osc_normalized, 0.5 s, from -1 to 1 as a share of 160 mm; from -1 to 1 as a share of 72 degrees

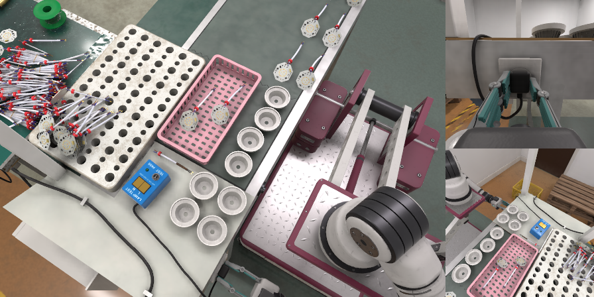R 550 -227 655, 1 -99 13, -100 -1 0, 35. Camera 589 -210 1660, -33 -20 -92, -51 86 0

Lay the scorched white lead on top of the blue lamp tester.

[0.006, 0.027, 0.003, 0.002, -0.002, 0.003, 0.13]
